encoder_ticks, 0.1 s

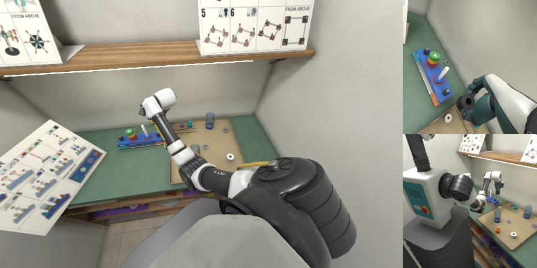R joints 35 -4 87 -7 -84 -1, 604 -210 204, 2 -4 -100, 100 0 2, 33, tips 15 22 124, 24 71 125, 6 70 125, -10 43 56, -22 41 51. Torso joints 442. Base. Head -38 50. Camera 54 -50 720, 50 -39 -77, -62 -79 0
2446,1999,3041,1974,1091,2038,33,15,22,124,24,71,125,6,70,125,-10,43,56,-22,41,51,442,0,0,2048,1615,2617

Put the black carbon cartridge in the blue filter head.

2509,1946,2926,1953,1141,2027,18,15,30,123,23,69,124,6,65,124,-11,43,56,-21,41,52,442,0,0,2048,1615,2617
